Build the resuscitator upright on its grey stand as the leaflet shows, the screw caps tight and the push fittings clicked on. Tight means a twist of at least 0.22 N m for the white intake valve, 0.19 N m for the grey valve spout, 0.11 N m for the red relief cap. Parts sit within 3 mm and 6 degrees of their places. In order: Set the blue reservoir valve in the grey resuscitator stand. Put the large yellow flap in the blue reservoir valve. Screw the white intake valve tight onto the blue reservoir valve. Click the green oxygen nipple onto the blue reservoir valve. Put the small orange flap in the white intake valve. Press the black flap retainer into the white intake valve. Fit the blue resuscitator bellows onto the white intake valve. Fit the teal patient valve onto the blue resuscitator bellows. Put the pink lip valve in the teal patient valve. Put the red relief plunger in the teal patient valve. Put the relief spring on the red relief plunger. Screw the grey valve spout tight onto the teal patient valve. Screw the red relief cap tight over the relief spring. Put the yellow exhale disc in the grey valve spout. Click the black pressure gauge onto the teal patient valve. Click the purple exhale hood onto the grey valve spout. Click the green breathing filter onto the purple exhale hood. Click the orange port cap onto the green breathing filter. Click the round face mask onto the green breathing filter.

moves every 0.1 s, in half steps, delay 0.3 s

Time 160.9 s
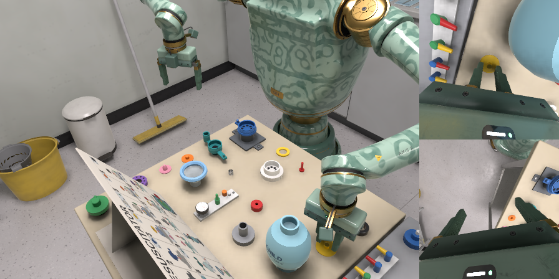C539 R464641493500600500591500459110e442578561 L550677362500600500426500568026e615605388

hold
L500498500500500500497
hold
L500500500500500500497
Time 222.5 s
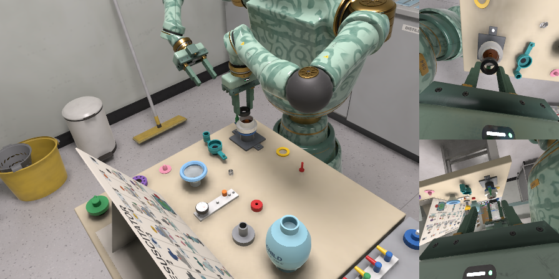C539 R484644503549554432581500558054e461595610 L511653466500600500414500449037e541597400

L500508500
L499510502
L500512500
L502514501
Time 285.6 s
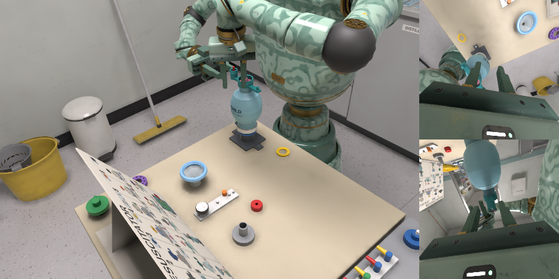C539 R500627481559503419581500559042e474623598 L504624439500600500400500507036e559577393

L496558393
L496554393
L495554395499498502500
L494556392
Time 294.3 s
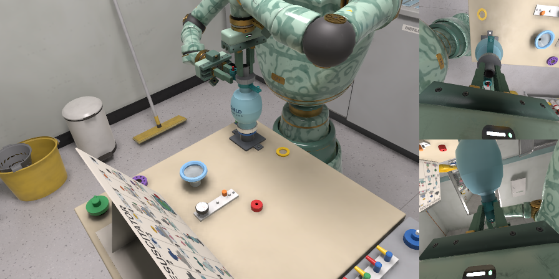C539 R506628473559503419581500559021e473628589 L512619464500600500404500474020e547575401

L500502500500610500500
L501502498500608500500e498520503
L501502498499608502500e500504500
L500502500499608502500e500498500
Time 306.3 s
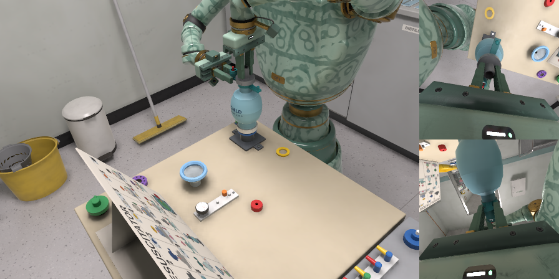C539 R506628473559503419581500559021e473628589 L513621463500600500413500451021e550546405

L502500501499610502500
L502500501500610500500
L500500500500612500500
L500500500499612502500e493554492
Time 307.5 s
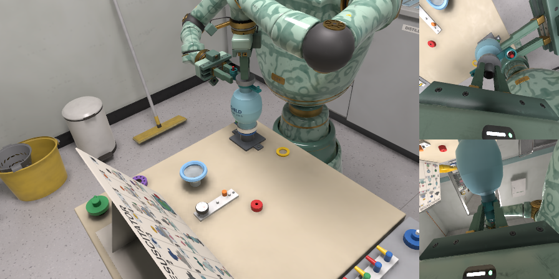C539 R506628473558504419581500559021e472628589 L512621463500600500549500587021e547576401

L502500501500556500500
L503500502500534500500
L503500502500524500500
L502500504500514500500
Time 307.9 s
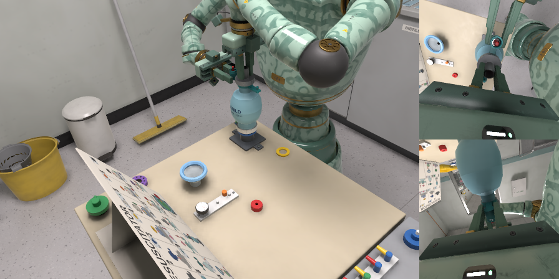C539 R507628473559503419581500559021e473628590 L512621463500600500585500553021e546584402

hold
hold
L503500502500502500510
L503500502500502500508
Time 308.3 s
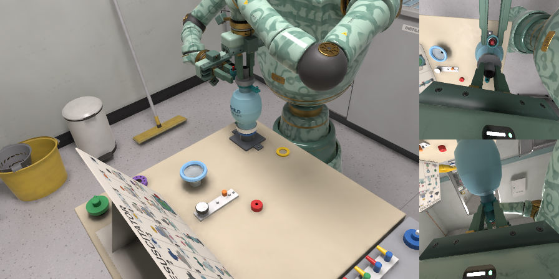C539 R507628473559503419581500559021e473628590 L512621463500600500590500544021e546585402

hold
hold
L500496500
L500488500
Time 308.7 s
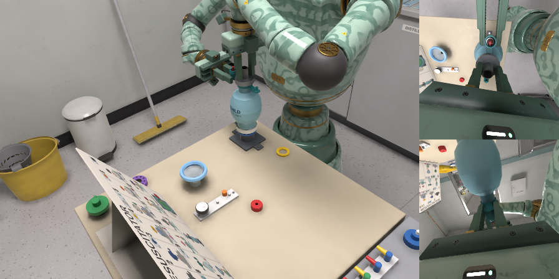C539 R506628473559504419581499559021e472628589 L513621463500600500590500544029e546585402

L500476500
L502462501
L502452494500496500500
L501448464500476500500
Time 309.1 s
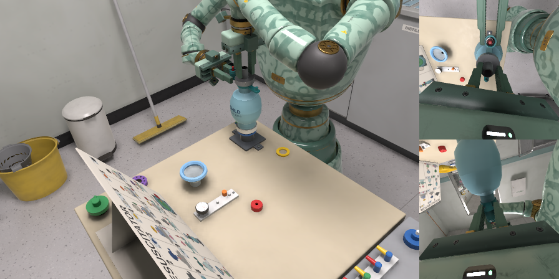C539 R506628473559504419581499559021e472628589 L513618463500600500590500544029e546582402

L501458431500454500515
L500502411500442500500
L499554406500438500500
L500584408500440500500
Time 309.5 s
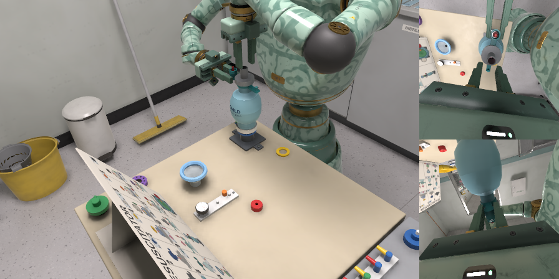C539 R506628473559503419581499559021e472628589 L513609456499600500581501558031e551572398

L500594411500442500500e569578476
L498594414500442500500
L499596413500442500500
L499596413499442502500
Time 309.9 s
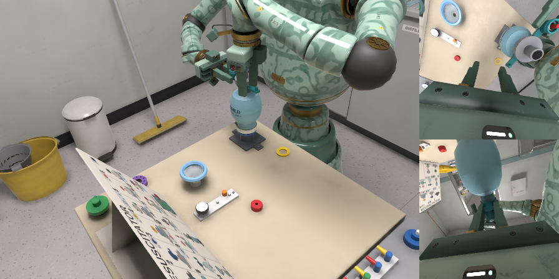C539 R506628473559504419581499559021e472628589 L513626434500600500543500590044e566584390

L499598410499442502500
L497594409499440502500
L498592407499438502500
L498590412499442502500
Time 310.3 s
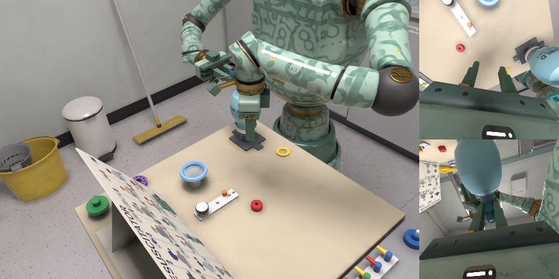C539 R506628473559504419581499559021e472628589 L513644417500600500507500600044e579597389

L498586422499448502500
L500568443499462502500
L500552463499474502500
L497528483499488502500
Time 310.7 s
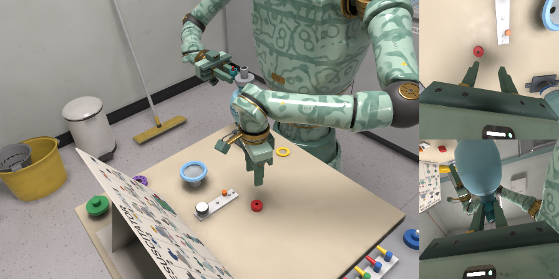C539 R506628473559504419581499559021e472628589 L513666397500600500461500592044e584604391

hold
hold
hold
L503508502
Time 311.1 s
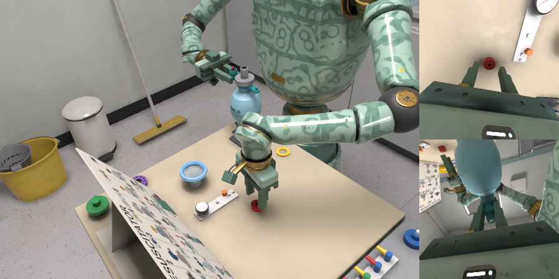C539 R506628473559504419581499559021e472628589 L513671393500600500454500589044e584607392

L505518506
L505524506
L502524504
L500516500
L500508500500500500460
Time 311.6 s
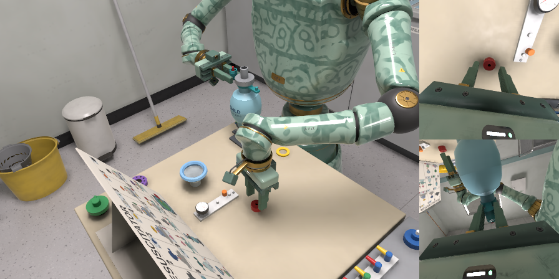C539 R506628473559504419581499559021e473628589 L513673394500600500454500589044e585609393

L500502500500500500460
L500500500500500500470
hold
L500498500
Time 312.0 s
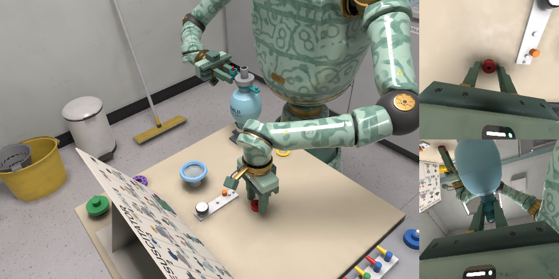C539 R506628473559504419581499559021e473628589 L513676394500600500454500589029e585610394

L500492500
L500482503500496500500
L498460523500478500500
L494438545500456500500
L492424566501436498500
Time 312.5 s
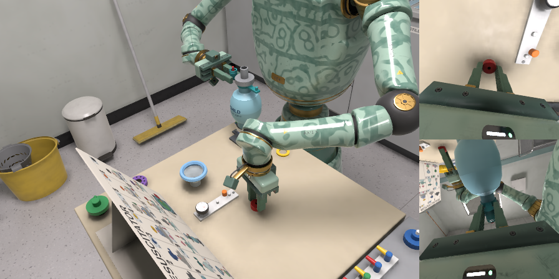C539 R506628473559504419581499559021e472628589 L513674395500600500451500587029e585609393

L490418579502424497500
L489412583502418497500
L490410582501418498500
L488410581501420498500
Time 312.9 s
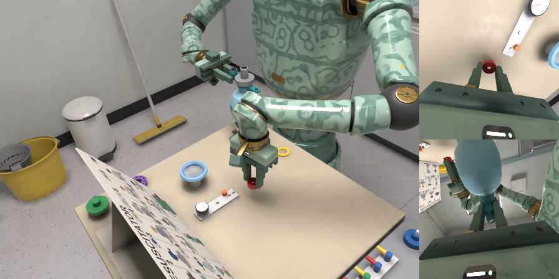C539 R506628473559504419581499559021e473628589 L511660407499600499420500561029e582603391

L488410581501420498500
L491410580501422498500
L491410580503422500500
L490408582503420500500
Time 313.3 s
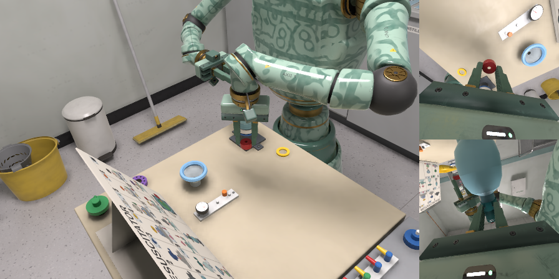C539 R506628473559504419581499559021e473628589 L508640424499600499400499504029e572589389

L488408581502420497500
L488408581501420498500
L488414581501420498500
L488434585503416500500
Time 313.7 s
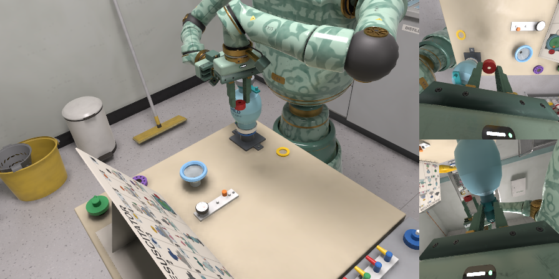C539 R506628473559504419581499559021e473628589 L506621441500600499414499448029e560569393

L488464585502416501500e454432556
L489496583500416500500
L487518579503420500500
L489524563502436501500
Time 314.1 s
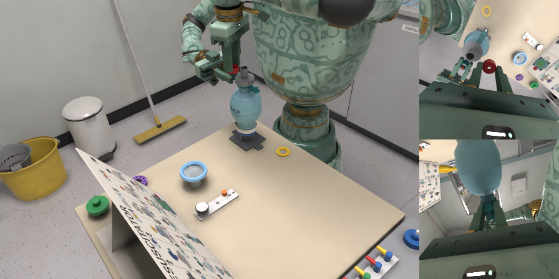C539 R506628473559503419581499559021e473628589 L503608461500600499466499406029e550549404

L493522547502454501500
L497512525502474501500
L500504507
L502500501
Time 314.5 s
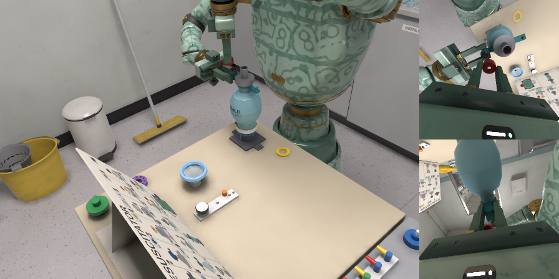C539 R506628473559503419581499559021e472628589 L501612473500600499508499400029e541543415

hold
L503500500
L514504501
L526510502
L520510503
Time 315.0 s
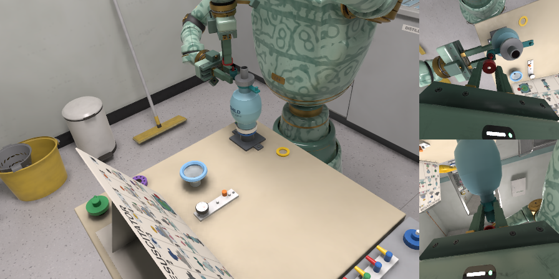C539 R506628473559503419581499559021e472628589 L501613474500600500510500401029e541543415

L509510501
L502510501
L500510500
L500512500
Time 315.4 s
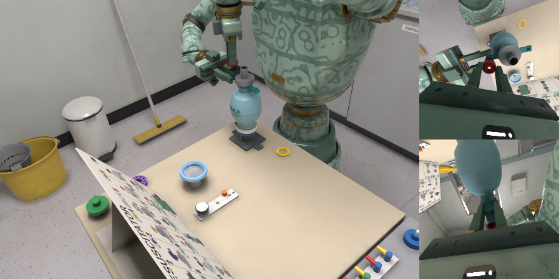C539 R506628473559504419581499559021e472628589 L505614474500600500510500400029e542544414

L500516500
L500518500
L502516501
L502512501
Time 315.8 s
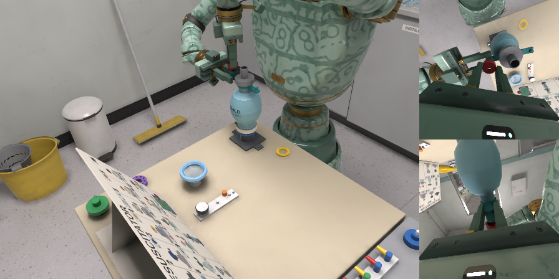C539 R506628473559504419581499559021e472628589 L505617474500600500510500400029e541545414

L502508501500506500500
L502508501500542500500
L500508500500582500500
L500508500501602498500e491558481
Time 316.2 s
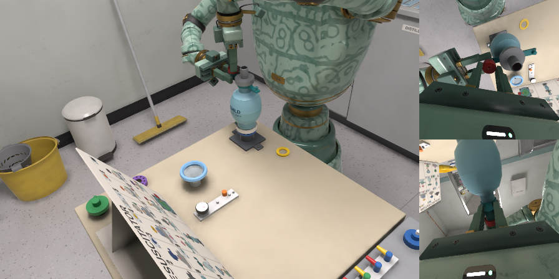C539 R506628473559503419581500559021e473628589 L505620474500600499508499400029e540546414

L503508500500608500500e489560487
L503508500500608500500e492558487
L503508500500606500500e493552492
L501508498500606500500e492550497
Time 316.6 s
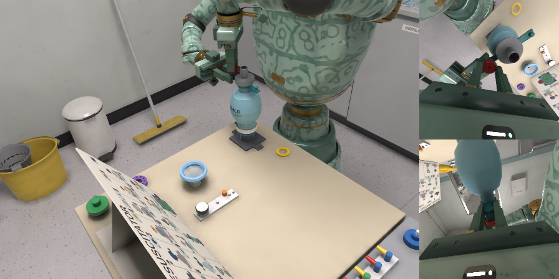C539 R506628473559503419581499559021e473628589 L504620474500600500453500412029e539556411

L503508500500608500500e492554497
L503508500499606502500e493554500
L501508498499606502500e494554501
L501508498500606500500e495554504
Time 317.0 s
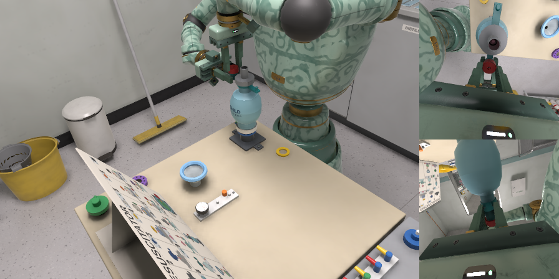C539 R507628473559503419581500559021e473628589 L505620474500600500404500471029e537566410

L501508498500606500500e495554504
L501506498500608500500e496554505
L501506498500606500500
L501506498502606501500
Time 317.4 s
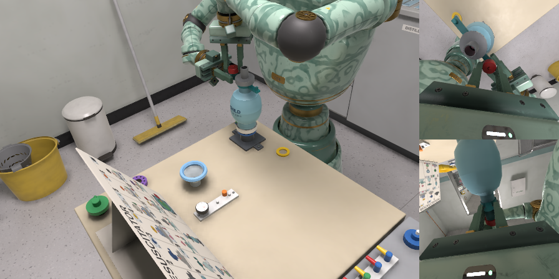C539 R506628473559503419581500559021e473628589 L505620474500600500416500555029e536576410

L501506498502606501500
L501506498500606500500e500524503
L501506498500606500500e502514501
L501506498500606500500e502510497
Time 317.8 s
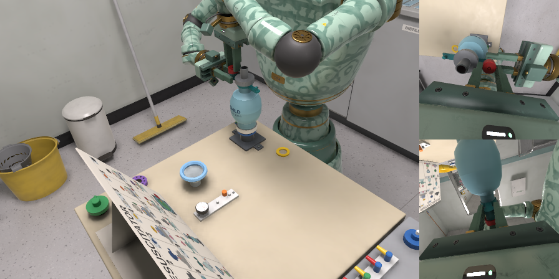C539 R506628473559503419581500559021e473628589 L505620474500600500470500595029e536584412

L501506498500608500500e501506498
L501506498500606500500e501506498
L498506499500600500500e502506497
L500506500500564500500
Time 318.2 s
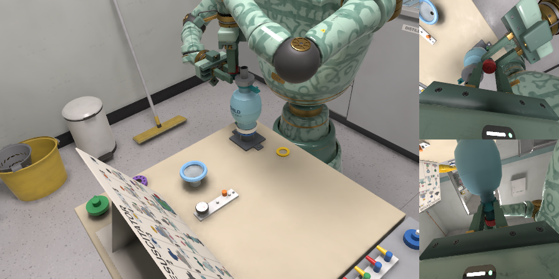C539 R507628473559503419581500559021e473628589 L505620474500600500545500589029e536585412

hold
hold
L501506498
L501506498500502500510
